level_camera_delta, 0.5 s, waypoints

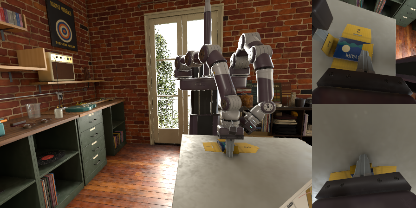R 309 339 648, 0 100 -2, -99 1 14, 0. L 362 314 766, -71 70 11, 13 -3 99, 0. Base. Camera 1211, -1 16 99, 100 4 0

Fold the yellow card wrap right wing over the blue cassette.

R500500504500501501501 L500506501500501499500 B500500500
